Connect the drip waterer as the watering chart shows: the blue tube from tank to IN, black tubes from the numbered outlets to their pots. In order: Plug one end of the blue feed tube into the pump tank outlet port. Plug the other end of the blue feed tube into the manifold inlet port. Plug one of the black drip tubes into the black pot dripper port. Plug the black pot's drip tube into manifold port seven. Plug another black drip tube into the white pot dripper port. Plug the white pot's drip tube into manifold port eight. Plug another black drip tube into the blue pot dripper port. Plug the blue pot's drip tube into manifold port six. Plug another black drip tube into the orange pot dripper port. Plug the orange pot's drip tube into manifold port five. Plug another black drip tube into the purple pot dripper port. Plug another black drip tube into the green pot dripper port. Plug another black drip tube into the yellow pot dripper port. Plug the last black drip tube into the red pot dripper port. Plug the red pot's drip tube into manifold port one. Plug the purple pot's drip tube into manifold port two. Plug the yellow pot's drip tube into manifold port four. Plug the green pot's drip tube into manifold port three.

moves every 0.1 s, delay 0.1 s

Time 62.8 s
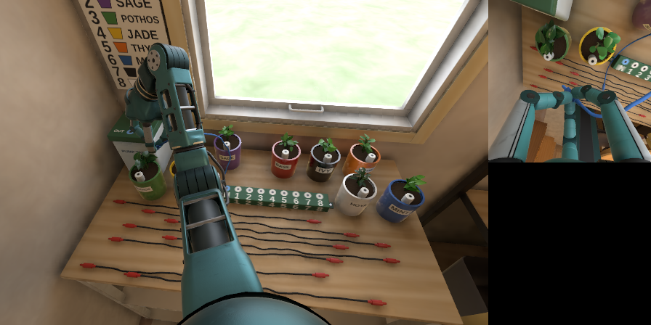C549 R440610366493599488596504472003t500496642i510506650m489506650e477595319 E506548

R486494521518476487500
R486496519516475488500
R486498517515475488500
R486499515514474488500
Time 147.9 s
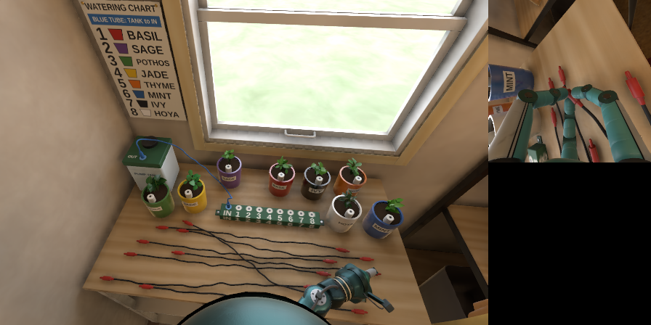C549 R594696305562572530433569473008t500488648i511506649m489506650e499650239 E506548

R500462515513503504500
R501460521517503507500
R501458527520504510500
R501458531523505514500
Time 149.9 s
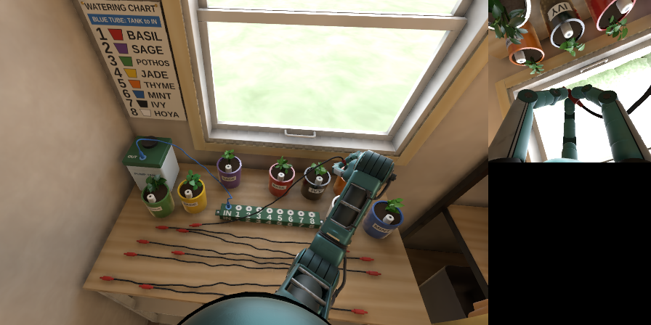C549 R581642375500555584449428547008t500488648i511506649m489506650e536630287 E506548

R484523522490515527500
R485533517490515523500
R487540511491513518500
R491541506493509512500
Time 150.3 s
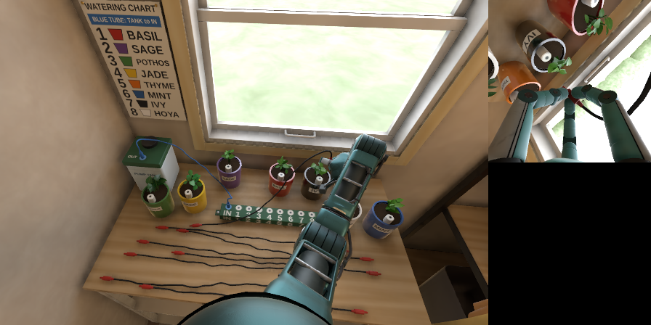C549 R575653383495565576488424564008t500488648i511506649m489506650e540620297 E506548

R494536502496506507500
R497527500
R499519499
R500509499
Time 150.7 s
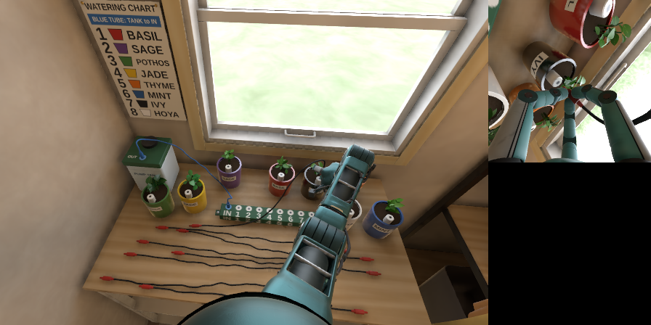C549 R573667384495568573500426568008t500488648i511506649m489506650e540618299 E506548

hold
R501500500
hold
R500500500
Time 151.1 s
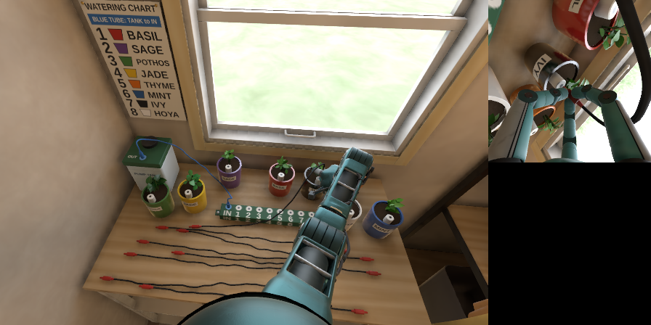C549 R573669384495568573500426568008t500488648i511506649m489506650e539618299 E506548

hold
hold
hold
hold
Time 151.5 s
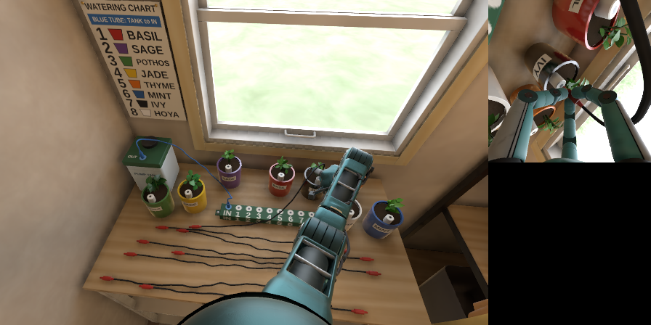C549 R573669384495568573500426568008t500488648i511506649m489506650e539618299 E506548

R500500499501501501500
R499500497503501502500
R499503497502501502500
R500506499
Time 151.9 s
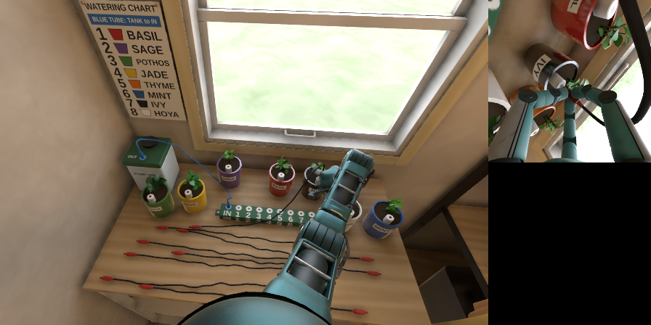C549 R572669384495566575502425566008t500488648i511506649m489506650e539619297 E506548

R500507501
R500508500
hold
hold
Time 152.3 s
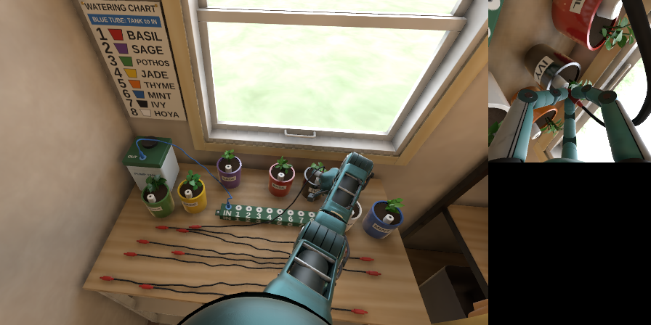C549 R573671384495565575502424566008t500488648i511506649m489506650e539620297 E506548

R499504499
hold
hold
R499508499
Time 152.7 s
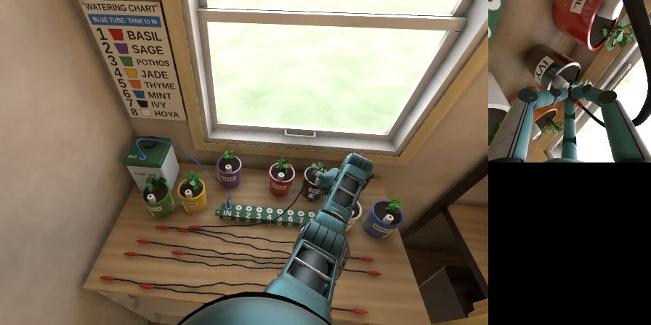C549 R573671384495565576502424565008t500488648i511506649m489506650e540620297 E506548

R499511499
R499512499
R499514499
hold
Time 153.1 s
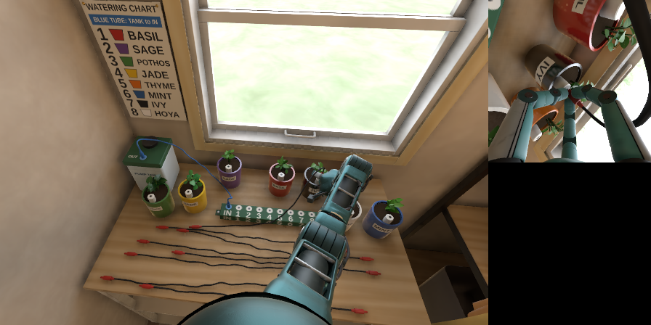C548 R573672385495564576502424565008t500489647i511506649m489506649e540620298 E506548

R498513499498500501500t500501501
Rt500500502
hold
Rt500497503
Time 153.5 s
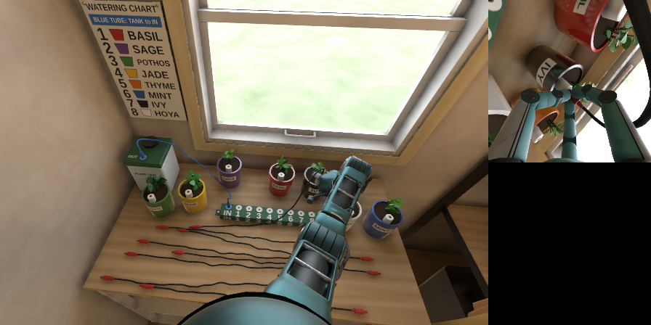C548 R573673385495564576502424565005t500493646i511506649m489506649e540620298 E506548

Rt500485506i482490488m518490488
R499508500t500480508i511506504m489506504
R499506500t500477508i513507504m488507504
R499504500t500475509i513508504m487508504
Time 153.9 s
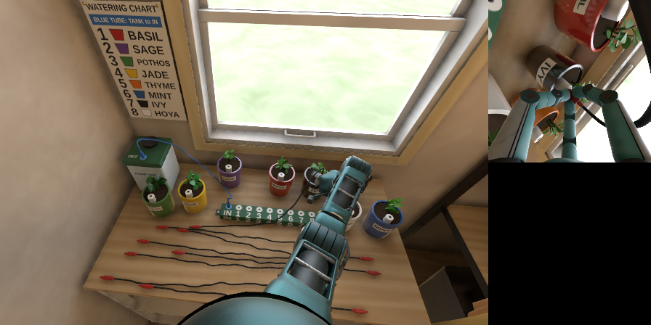C548 R573673385495565576502424565011t500492647i514508651m486508651e540620298 E506548

R499504500t500473509i506504502m494503502
R498506499t500473509i499500500m501500500
R498507498t500473508i496498499m504498499
R498507494t500472508
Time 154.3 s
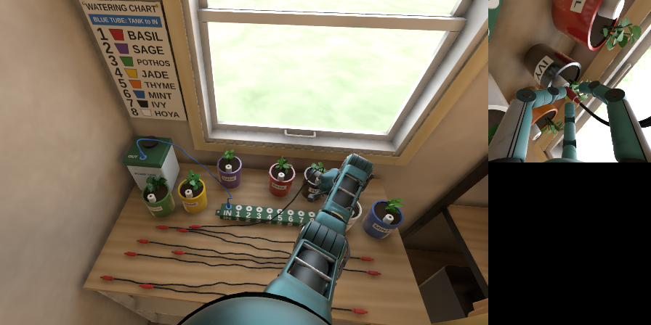C549 R573671385495565576502424565028t500484649i522513653m478513654e540620298 E506548

R499505490t500472507
R500502485t500477506
R502488484t500510498
R501482479t500518497
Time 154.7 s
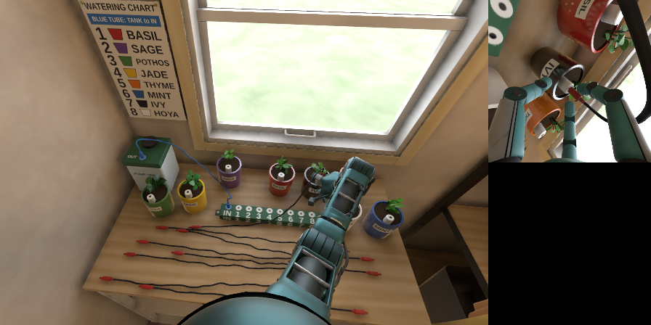C549 R573671379494566575503425566042t500458657i520511653m480511653e539623294 E506548

R501477477t500517496
R503470474503499498500
R505464472507498496500t500504499
R503459477515499494500
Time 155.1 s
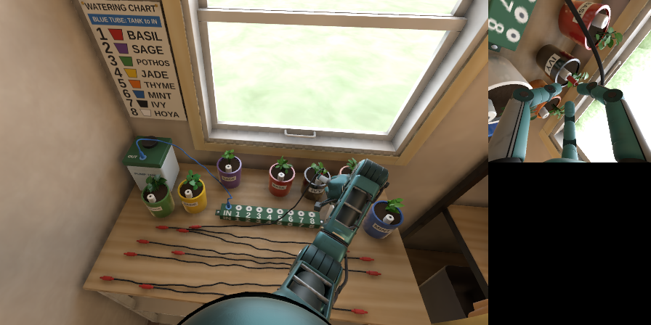C549 R574660369495564577501423564029t500476653i520511653m480511653e538628288 E506548

R499456482522500494500
R488461483524505500500
R476469482523509509500
R468482484518511518500
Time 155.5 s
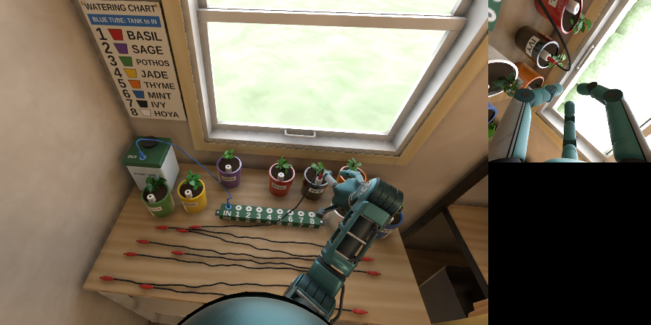C549 R571643362501539592500408539028t500478653i520511653m480511653e533637276 E506548

R465493487512512525500
R465501490506511529500
R465506491503509530500
R466509492500508531500
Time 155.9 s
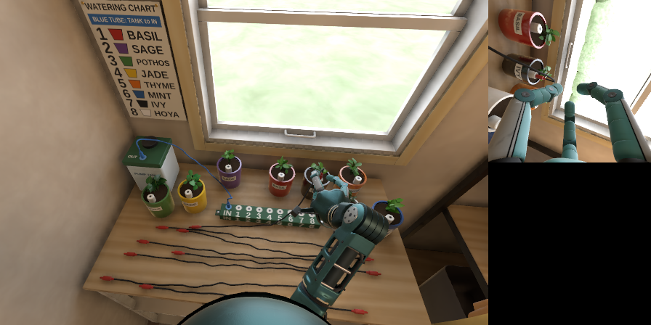C549 R557640356506527596538410523028t500478653i520511653m480511653e524644265 E506548

R466511492497507531500
R466512492494506530500
R467513492492505530500
R466514492491504530500
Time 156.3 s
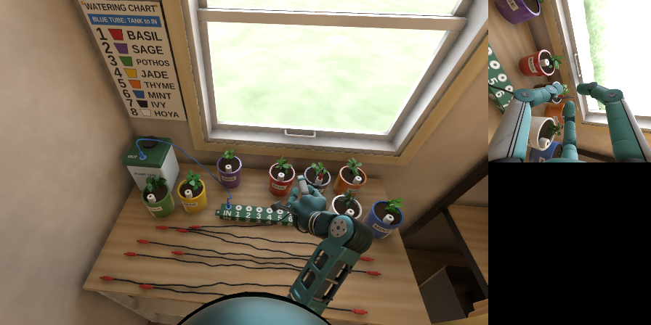C549 R543645353503534594575437520028t500478653i520511653m480511653e518647260 E506548

R466515491489504529500
R466515491486503528500
R465515491484502527500
R465516491483501527500
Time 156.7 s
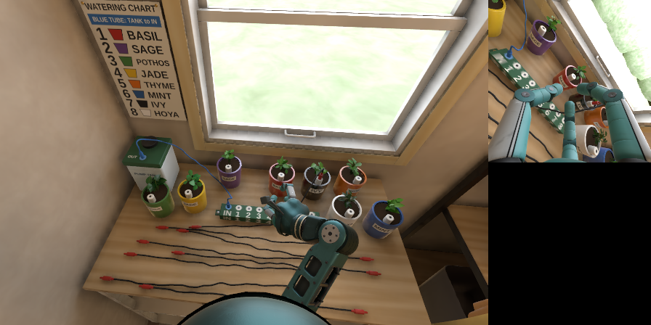C549 R528651349491549586595477523028t500478653i520511653m480511653e514648257 E506548

R465517490481500526500
R464518490479499525500
R464518490478498523500
R463519490477497522500
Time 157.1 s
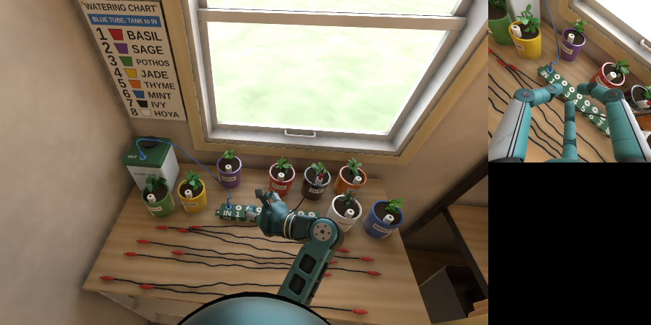C549 R512659344470565570595519523028t500478653i520511653m480511653e512649257 E506548

R462519490476495520500
R461521491474493518500
R460523492474492517500
R458526496474492515500
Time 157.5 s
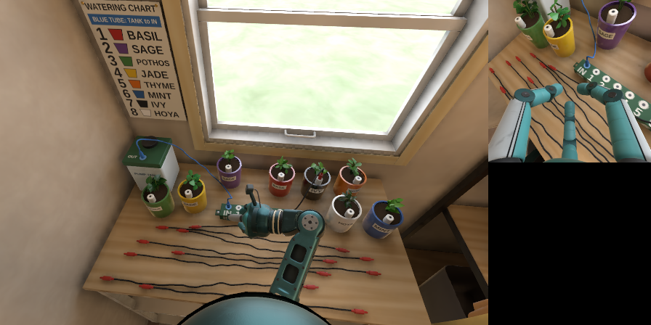C549 R495668339446574541584552516028t500478653i520511653m480511653e512648260 E506548

R457529502475492512500
R458534511479495507500
R461537520484499503500
R468536526489503500500
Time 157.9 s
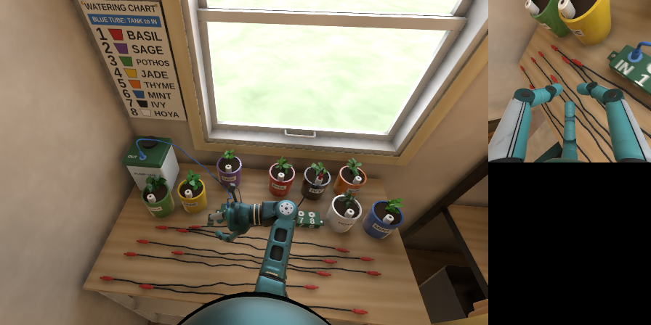C549 R477681341433573511574568503028t500478653i520511653m480511653e511645270 E506548

R475533528493506497500
R483529524496507496500
R490524517498506496500
R495518509
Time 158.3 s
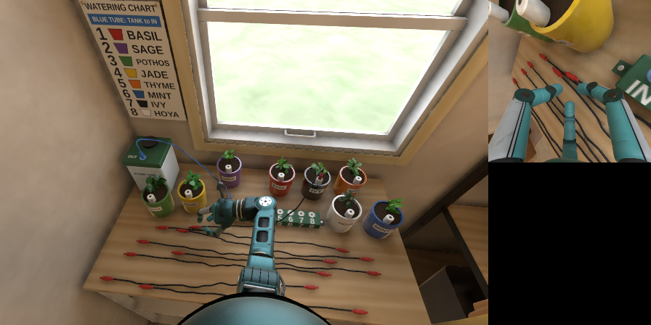C549 R467694350435576507575565490028t500478653i520511653m480511653e509640282 E506548

R498512502
R500507499501500500500
hold
hold
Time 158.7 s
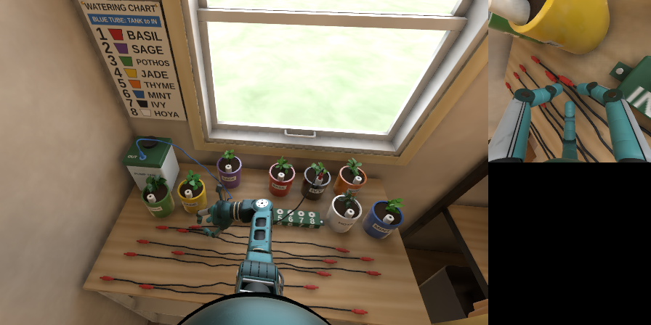C549 R466699352436576508576564489028t500478653i520511653m480511653e509639285 E506548

hold
hold
R492504501500501500500
R485507502
R481509502500502500500
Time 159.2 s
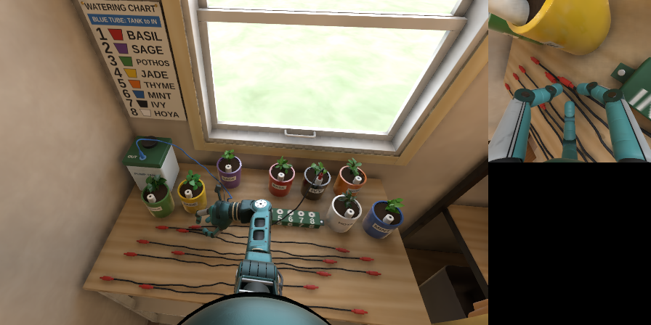C549 R464700352436577509576564489028t500478653i520511653m480511653e508639286 E506548

R482509502
R485510500
R489509501
R493508501500501500500
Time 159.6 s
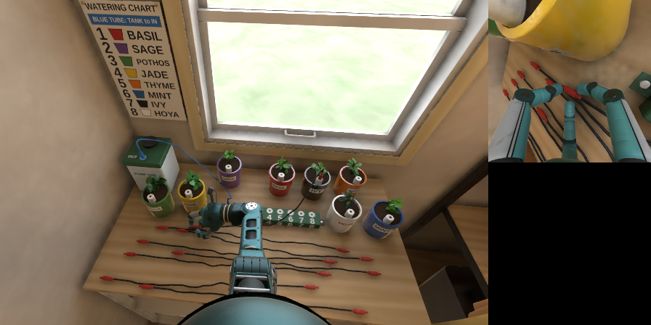C549 R458703353436576509575564487028t500478653i520511653m481511652e505637288 E506548

R495508501
hold
R497507501m497502502
hold
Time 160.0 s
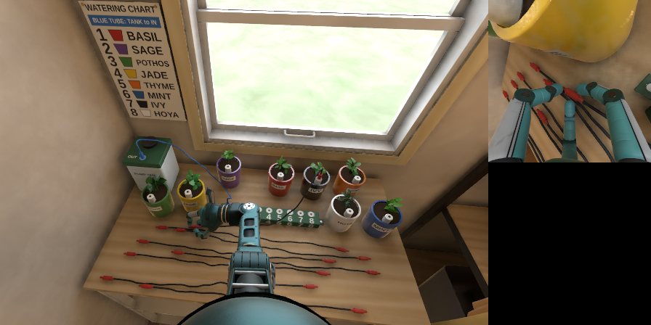C548 R456704354436576510575565487026t500478653i519511652m483510651e504636291 E506548

Rm496502503
Rt500504500i498499501m498501503
Rt500509500i493496500m504498502
Rt500506500i491495500m507496502
Rt500506500i495497500m499500502
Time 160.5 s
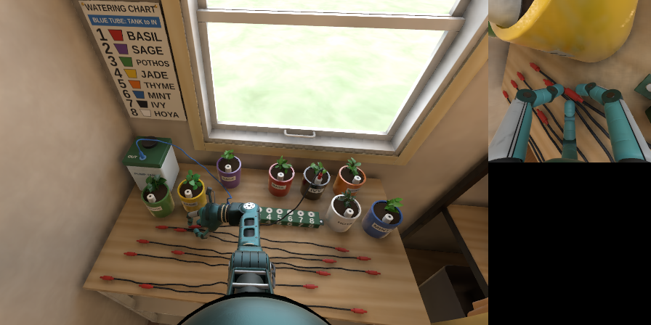C548 R456704354436576509575564487021t500482653i517510653m484509651e504636291 E506548

Rm497502501
Rt500510495i488493493m508495495
Rt500520489i475486483m522487487
Rt500527481i466480470m532481475
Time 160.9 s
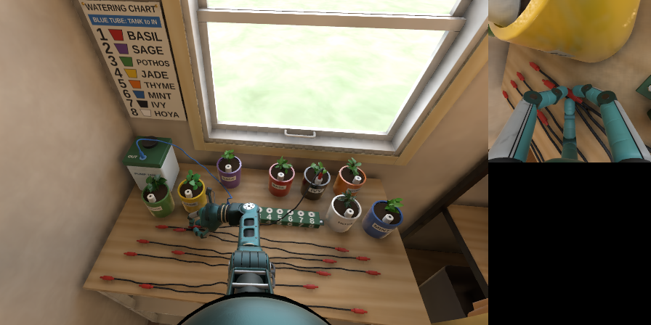C548 R456704353436576509575564487010t500489652i512507653m487507650e504636291 E506548

R499505501t500524482i463479465m536479469
Rt500518487i466480469m533481472
R499505501501500499500t500514490i469482473m531482475
Rt500514490i468481471m532482473
